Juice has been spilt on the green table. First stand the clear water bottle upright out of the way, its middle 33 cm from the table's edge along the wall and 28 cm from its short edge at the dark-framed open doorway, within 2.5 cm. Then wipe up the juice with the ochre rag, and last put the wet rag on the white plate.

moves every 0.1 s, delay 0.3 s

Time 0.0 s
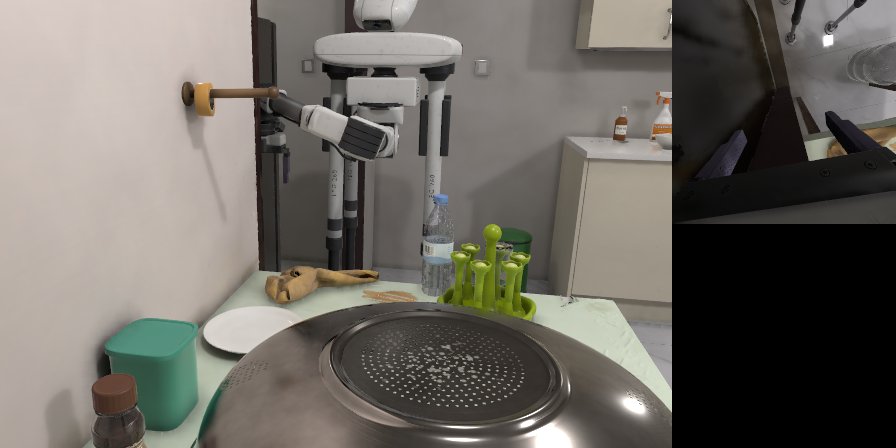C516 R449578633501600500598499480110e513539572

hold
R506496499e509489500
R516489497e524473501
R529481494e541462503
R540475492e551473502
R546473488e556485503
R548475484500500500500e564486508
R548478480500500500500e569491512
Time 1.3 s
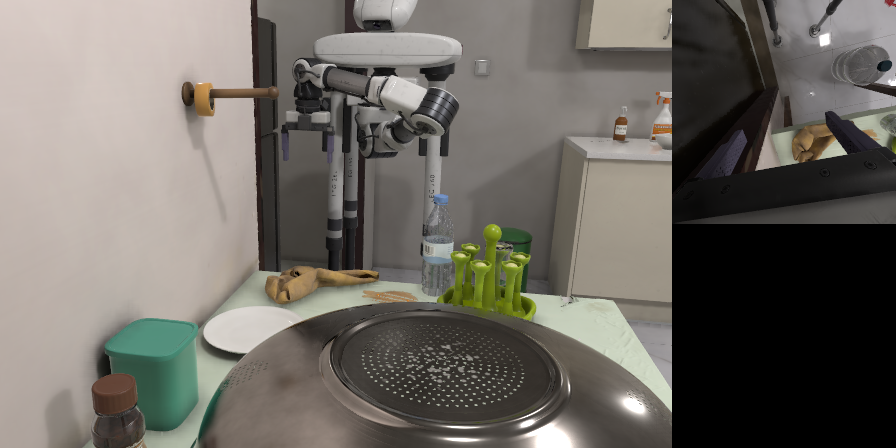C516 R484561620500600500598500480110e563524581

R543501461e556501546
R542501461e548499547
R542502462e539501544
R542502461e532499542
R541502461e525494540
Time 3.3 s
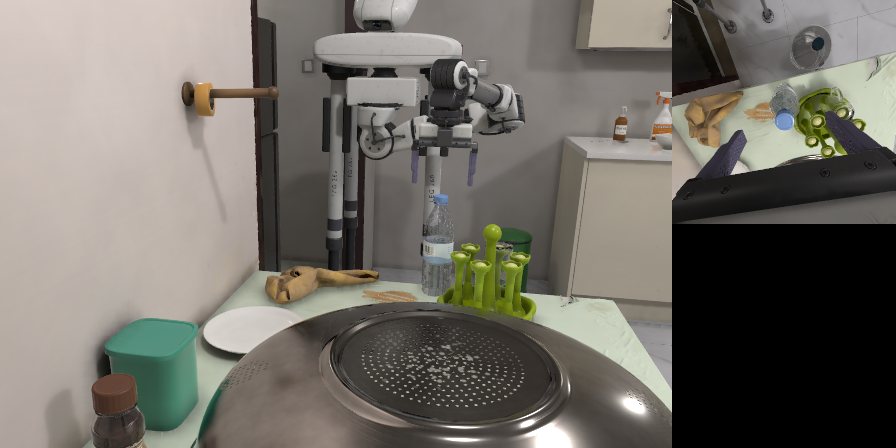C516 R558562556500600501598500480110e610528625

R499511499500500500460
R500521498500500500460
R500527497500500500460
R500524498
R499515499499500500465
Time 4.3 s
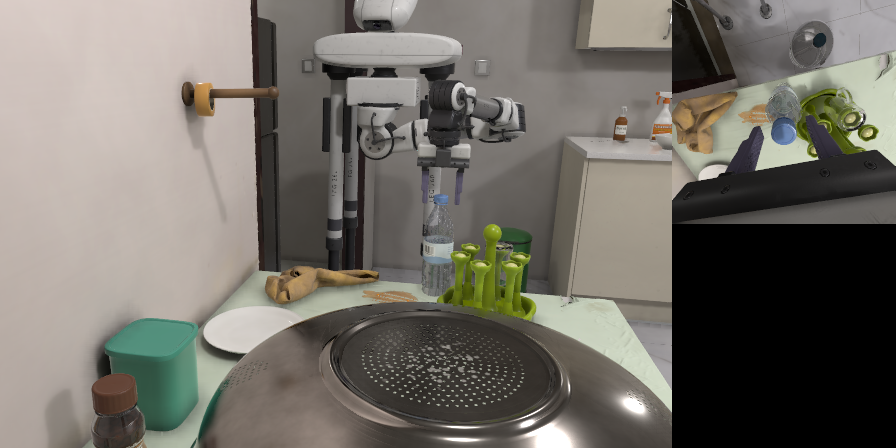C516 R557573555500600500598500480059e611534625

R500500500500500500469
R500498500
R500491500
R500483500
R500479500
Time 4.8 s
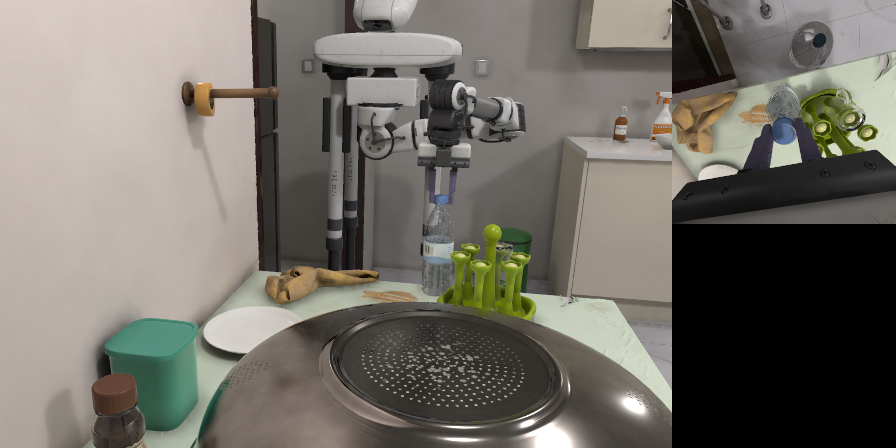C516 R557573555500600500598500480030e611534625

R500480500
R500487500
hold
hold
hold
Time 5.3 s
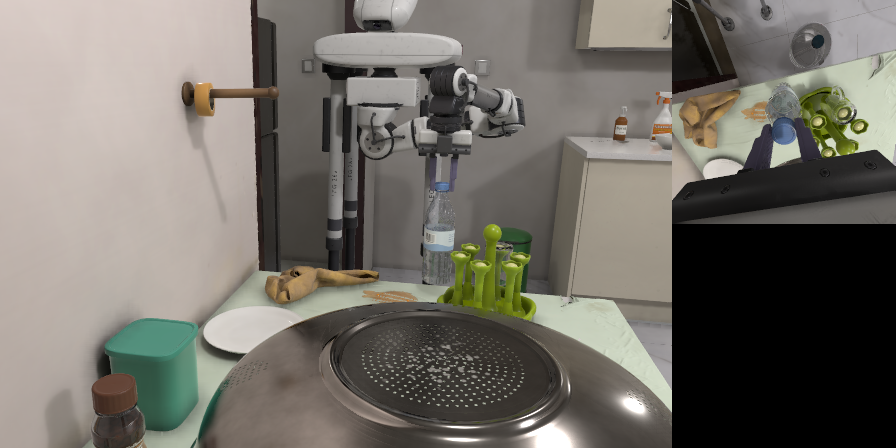C516 R557565555500600500598500480030e610530625

R489500492
R478499483
R466499473
R461500466500500500500
R458500461
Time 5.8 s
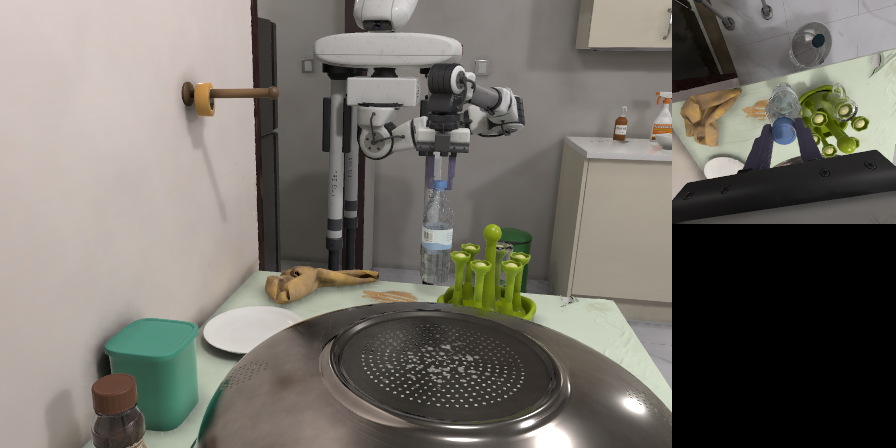C516 R553565552500600500598500480030e607529620

R460500458
R463500456
R465500454
R467500452
R469500451
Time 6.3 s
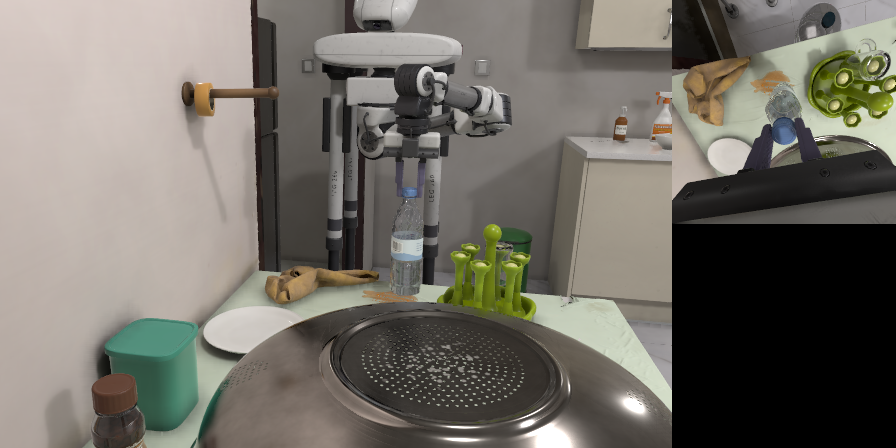C516 R533565532500600501598500480030e590527598

R472500452
R474501457
R482508469
R489515481
R497518491
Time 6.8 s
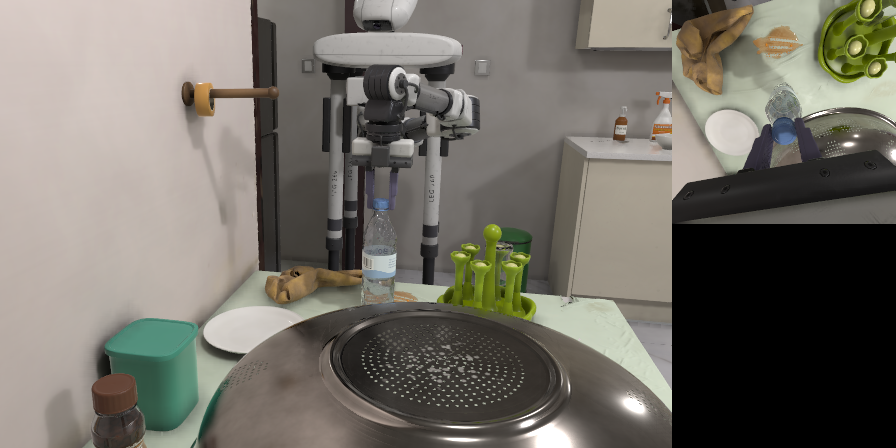C516 R518566507500600501598500480030e566527581

R499517497500500500540
R501510501500500500540
R501503501500500500540
R501502500500500500540
R500501499500500500533
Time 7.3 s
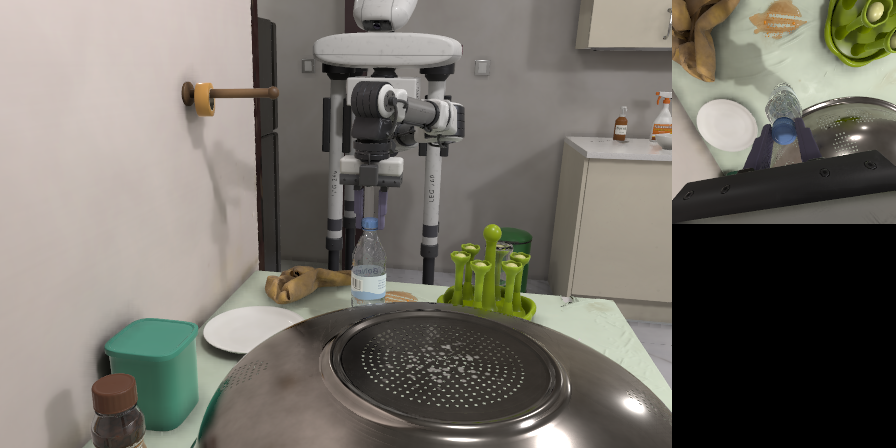C516 R515573502500600500598500480032e561531578

hold
hold
hold
hold
hold
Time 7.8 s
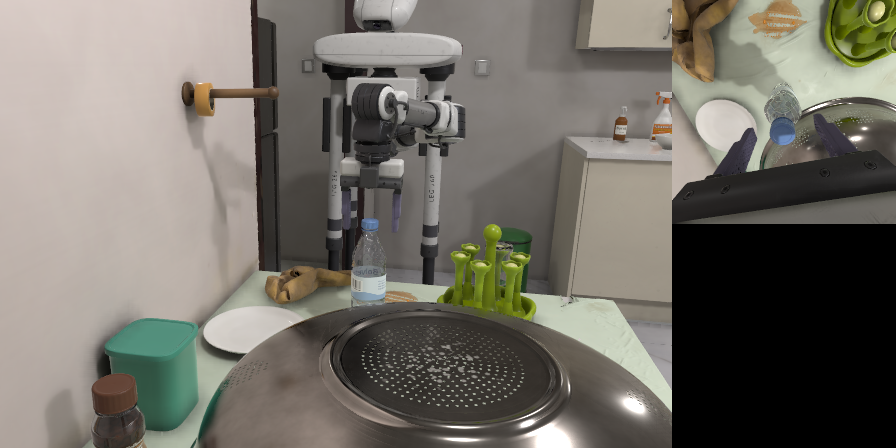C516 R515573502500600500598500480080e561531578

R500488501500500500530
R498477503
R492475512500501500500
R486484524500502500500
R480496535500503500500
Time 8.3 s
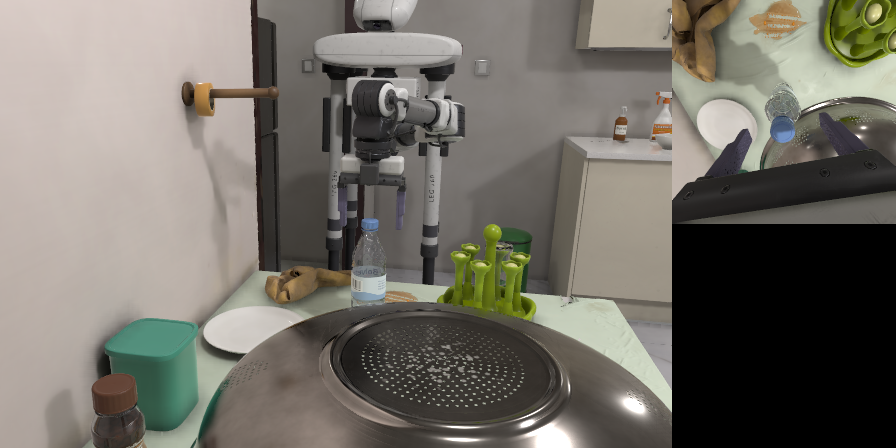C516 R515569503500600500598500480108e561529578

R475506543500503500500
R473517545501504501500
R474527543501504501500
R476533540501504500500
R476536540501504500500e508511501
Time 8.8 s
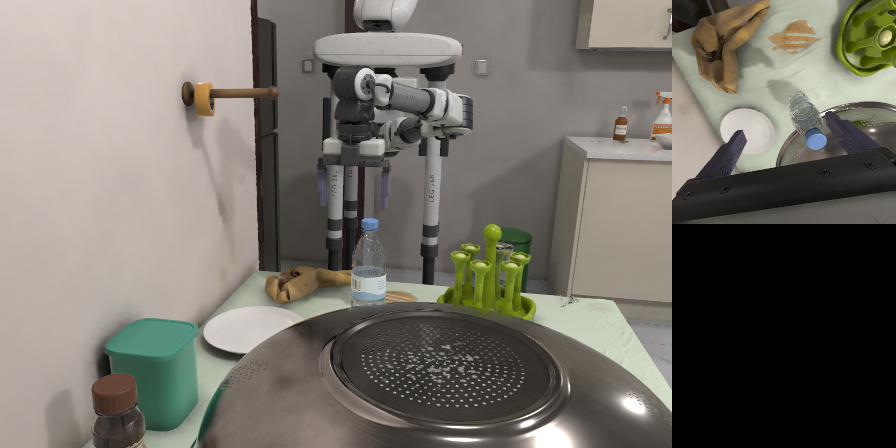C516 R504568520500600499597500475110e568527582

R477536539500504500500
R477536539500504500500
R477536539501504501500
R477535539501504501500
R477535538501503500500
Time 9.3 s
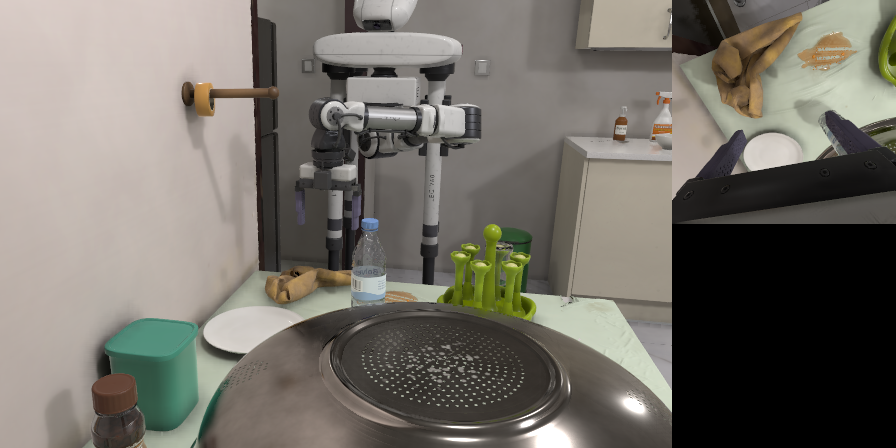C516 R492586541501600499595499468110e572533582

R477533537500503500500
R482528530500503500500
R487520522
R493510512
hold
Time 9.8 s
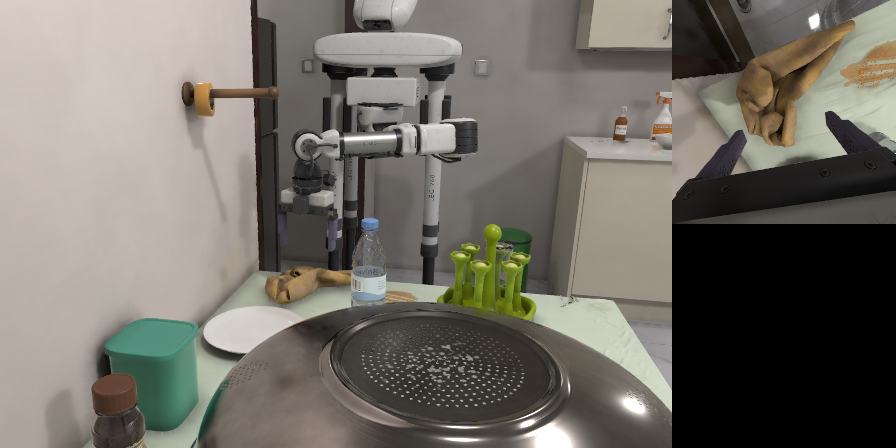C516 R481603559501600500593499463110e569540579

hold
hold
R500500500500501500500
R500502500
R501509500
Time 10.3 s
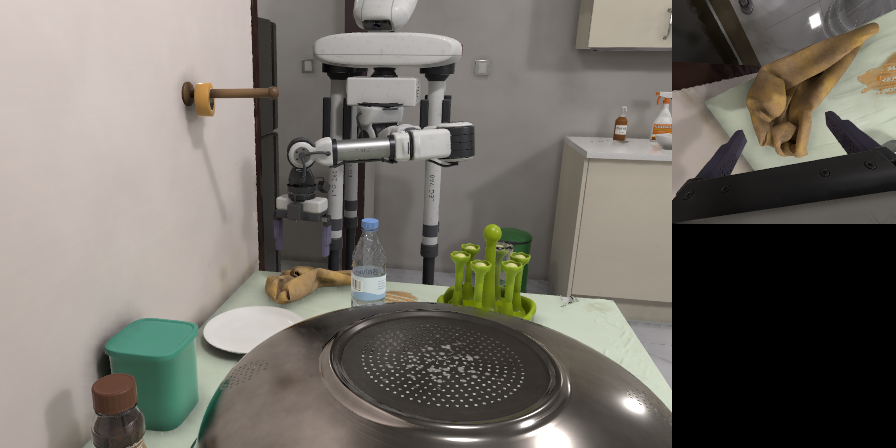C516 R479606562500600500593500462110e568541579

R503517500
R504526501
R505531501
R504530501
R503524501500500500460
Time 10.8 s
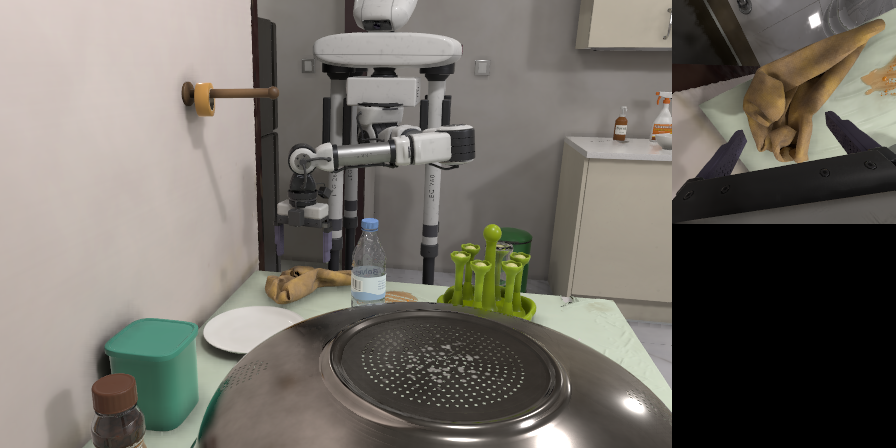C516 R480612563500600500592500461110e568544579

R501519501500500500460
R500514500500500500490
R500508500500500500490
R500503500500500500490
R500501500500500500490
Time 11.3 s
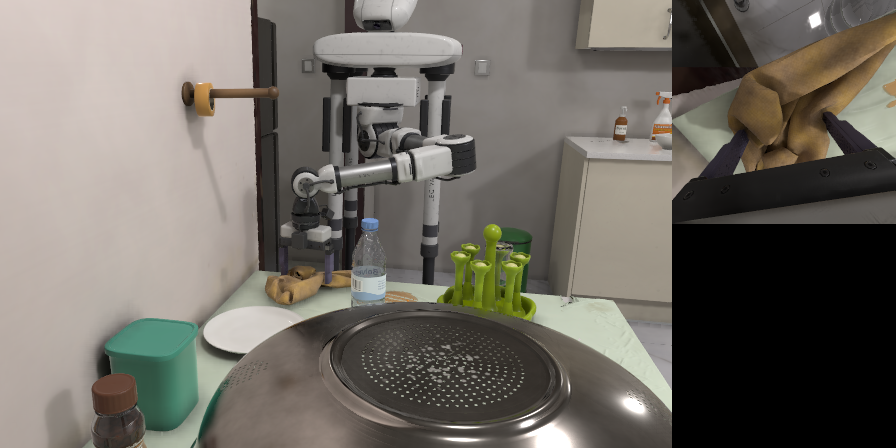C516 R481624563500600500592500461090e569550579

R500500500500500500490
R500500500500500500490
R501500500500500500490
R500500500500500500490
R500500500500500500490
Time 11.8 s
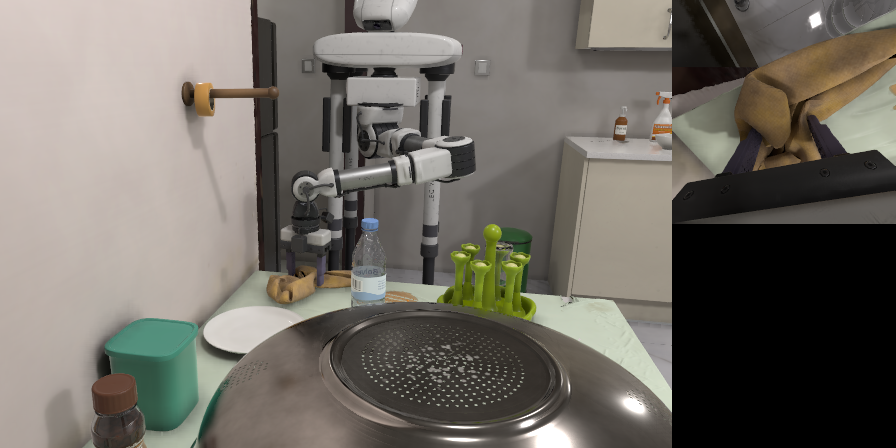C516 R481625563500600500592500461060e569551579

R500500500500500500490
R500500499500500500490
R500500500500500500490
R500500500500500500490
R500500500500500500490
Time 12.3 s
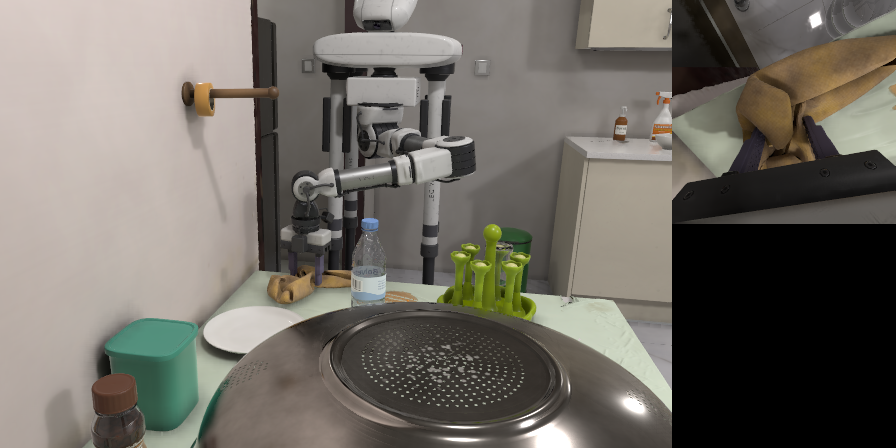C516 R481625563500600500592500461059e569551579

R500500500500500500490
R500500500500500500490
R500500500500500500490
R500500500500500500490
hold
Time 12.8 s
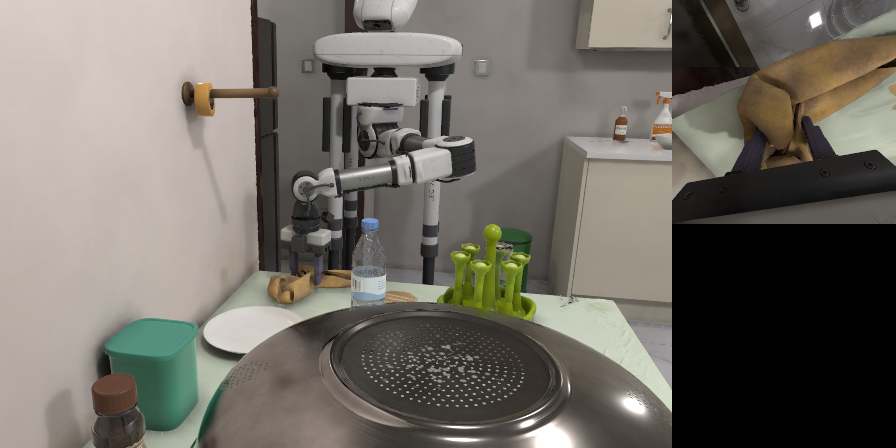C516 R481625563500600500592500461049e569551579

R500500500500500500490
R500500500500500500490
R500500500500500500490
R501495499
R503484498500500500490
